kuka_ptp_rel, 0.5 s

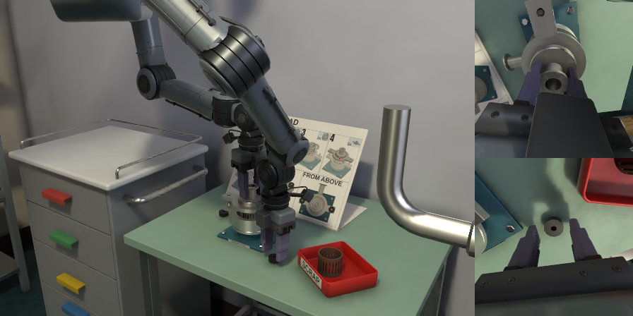R joints 48 26 -104 69 -45 -24 -82, 372 -180 33, 0 0 -100, 50 -87 0, 46. L joints 2 -2 -45 84 1 -87 -19, 330 -42 133, 0 0 -100, -89 -46 0, 37. Torso joints 688. Base. Camera 218 -1106 593, 7 94 -32, 100 -8 -1

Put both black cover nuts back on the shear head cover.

R: PTP_REL {A1 -0.72, A2 -1.13, A3 -0.33, A4 -2.44, A5 1.09, A6 0.79, A7 -0.96}
L: PTP_REL {A1 0.31, A2 -0.35, A3 0.02, A4 -2.61, A5 -0.06, A6 2.15, A7 0.06}
L: GRIP(20.0)
